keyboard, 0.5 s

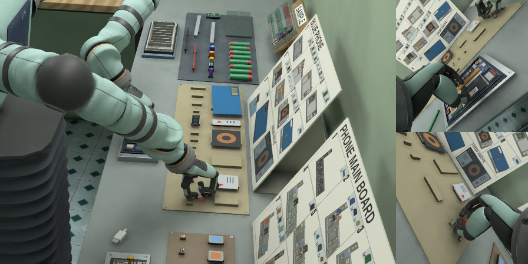R 49 851 1140, 0 100 0, 95 0 30, 1, tips 14 29 91, 16 48 92, 5 37 56. L -101 818 1361, -5 100 0, -100 -5 4, 1, tips 15 -30 90, 15 -50 92, 5 -36 62. Base. Camera 853, 3 52 86, 100 -5 0

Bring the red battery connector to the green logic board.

R> a14 r18 w24 e1 x1 middle 0 1 -3 L> d50 r14 w21 e20 z17 thumb -1 11 -1 index -1 -11 0
